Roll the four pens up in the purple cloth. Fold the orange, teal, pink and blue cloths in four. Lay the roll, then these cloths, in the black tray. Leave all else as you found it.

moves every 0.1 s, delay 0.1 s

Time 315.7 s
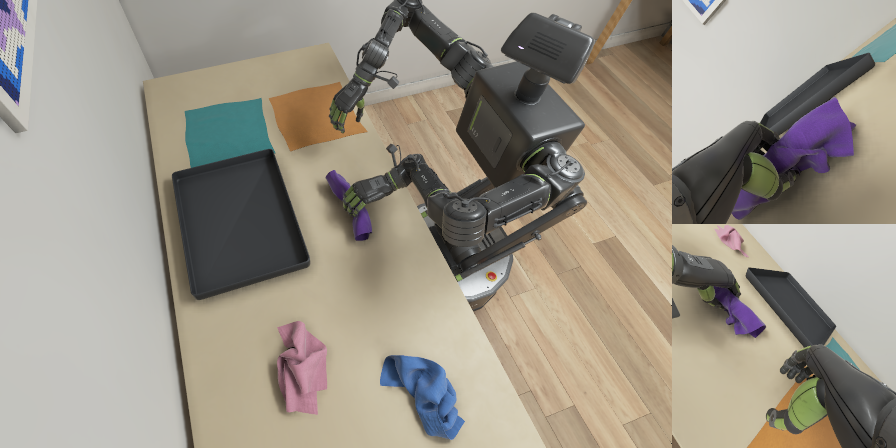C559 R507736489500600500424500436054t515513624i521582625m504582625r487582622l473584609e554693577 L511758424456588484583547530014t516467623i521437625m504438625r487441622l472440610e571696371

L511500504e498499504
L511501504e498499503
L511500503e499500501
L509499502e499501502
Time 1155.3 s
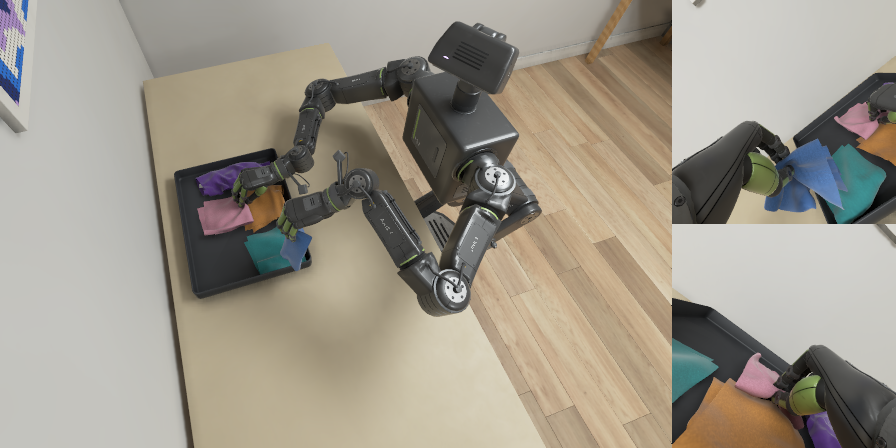C559 R427752421444579475428439469001t516535626i522550625m504552626r488547622l473549610e485734518 L472714379467594492591534522001t516460622i522445625m504444625r487450622l473447610e557704332

R499498499501500499500t500510496i499500499m500500498r500506500l499507500
R499497500t499501498i499505499m500507499r500508500l500511500
R498496500501500498500t499503498i500507500m500504499r500507500l500508500
R499496500502500496500t500494499i499515500m500511500r500511500l500507500
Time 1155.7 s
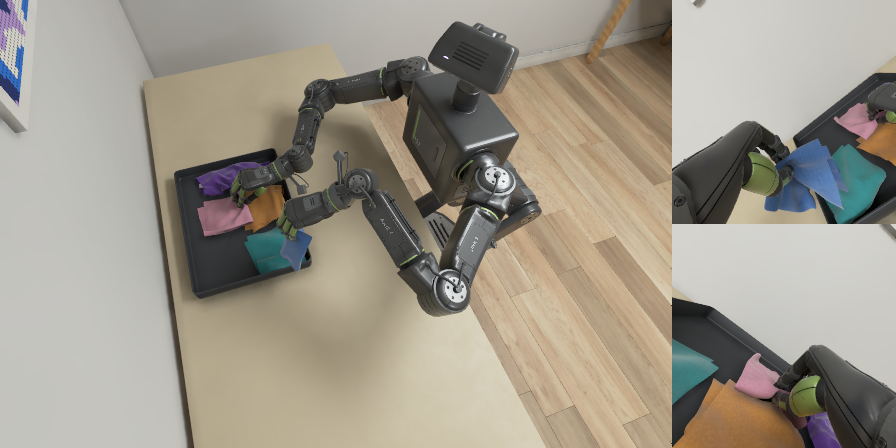C559 R426752421445580476427440468003t515536625i521552626m504556625r488553622l472557610e484733517 L472714379467594492591534522001t516460622i522445625m504444625r487450622l473447610e557704332

R500495501502500495500t500495499i500512499m500505500r500507500l500505500
R502495501502500494500t500489500i500512500m500510500r500511500l500510500
R502494502503500494500t500495500i500504500m500504500r500506500l500507500
R503493501504499493500t500493500i500505500m500507500r500508500l500508500
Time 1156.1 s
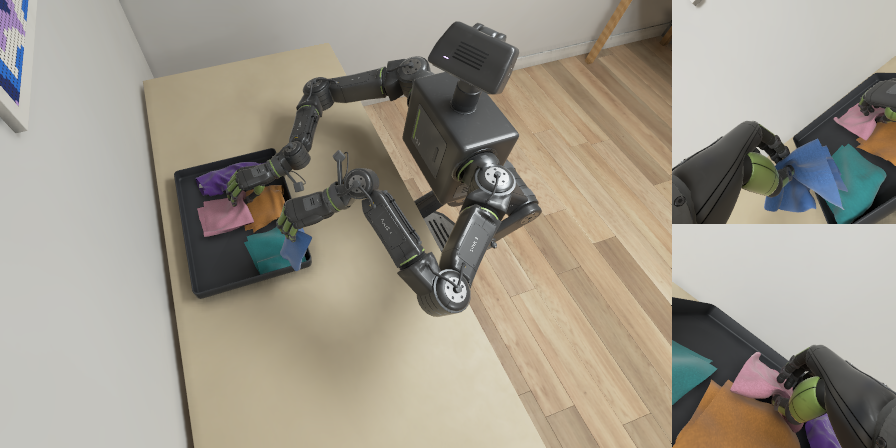C559 R426751421450584478423446466019t515531624i521565625m504563625r488563622l472564610e483731517 L472714379467594492591534522001t516460622i522445625m504444625r487450622l473447610e557704332

R504492501504499492500t500495500i500504500m500506500r500506500l500506500
R504491501504499491500
R502490500504499491500i500501500m500501500r500501500l500501500e495484495
R498491499504498490500
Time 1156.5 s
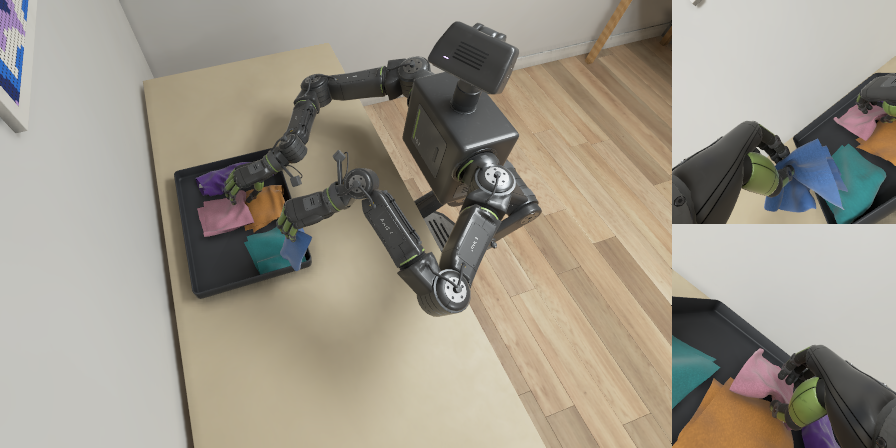C559 R428748421461591483418458462032t515524624i521571625m504571625r487571622l472573610e482726515 L472714379467594492591534522001t516460622i522445625m504444625r487450622l473447610e557704332

R494492498505498490500i500501500m500501500r500498500l500498500
R490492496505498491500t501505500i500499500m500499500
R488492494504497491500t500504500i500496500m500496500r500497500l500497500
R487494495504497491500i500496500
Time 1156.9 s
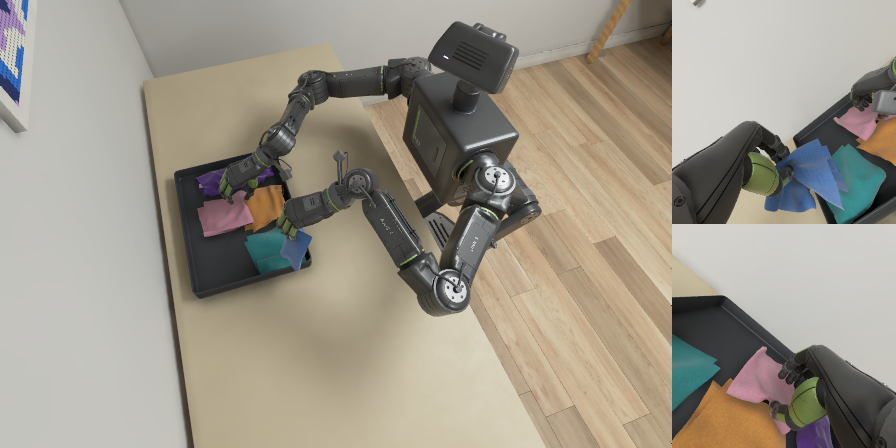C559 R426745420475596489414473458033t515524624i521571625m504571625r488570622l473572610e480719511 L472714379467594492591534522001t516460622i522445625m504444625r487450622l473447610e557704332

R487497496504497491500t500503500i500496500m500495500r500496500l500496500
R488501496505498492500t500499500i500501500m500501500
R489506497505498492500t500505499i500498500m500499500r500496500l500496500
R490509498504498493500t500499500i500501500
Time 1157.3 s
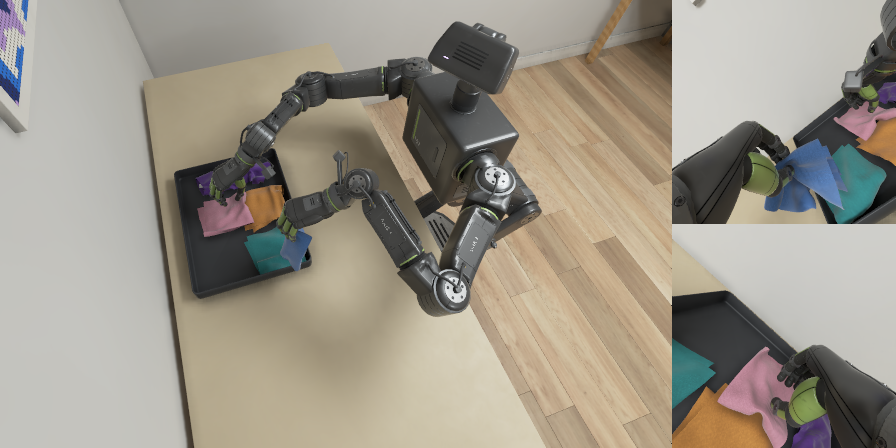C559 R421745418489599495413488453024t515528624i521567625m504566625r488566622l473568610e479715503 L472714379467594492591534522001t516460622i522445625m504444625r487450622l473447610e557704332

R491510500503499494500t500505499i500497499m500497499r500498500
R493508500502500496500t500501501i500496500m500496500
R496505500501500498500t500502501i500497501
R498502501i500498501
